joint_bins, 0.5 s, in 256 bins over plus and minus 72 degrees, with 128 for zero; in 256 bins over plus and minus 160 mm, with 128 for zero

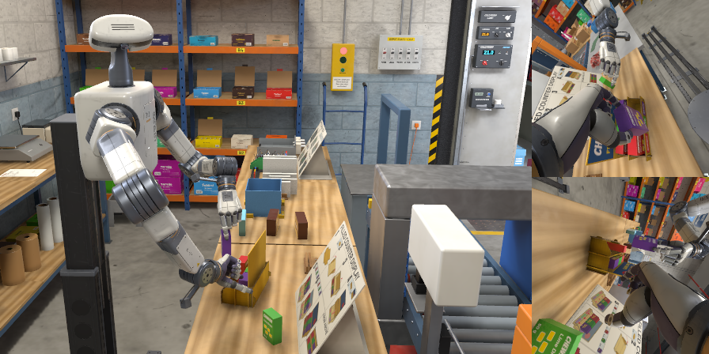R joints 66 63 -129 103 59 28 -75, 426 -208 134, 81 28 -52, -33 94 -1, 51, tips 15 1 124, 15 92 126, 6 43 74, -10 40 66, -21 39 60. L joints 25 32 -55 122 48 -70 -17, 357 9 203, 4 1 -100, -15 99 0, 33, tips 15 -14 124, 15 -79 125, 6 -45 62, -10 -42 56, -22 -42 51. Torso joints 912. Base. Camera 500 -1611 890, -1 96 -29, 100 1 1

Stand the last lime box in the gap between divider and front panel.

135 118 127 80 66 166 194 137 128 128 128 128 128 128 128 128 128 128 128 128 128 128 128 142 109 116 100 148 127 91 47 128 128 128 128 128 128 128 128 128 128 128 128 128 128 128 129 128 128 128
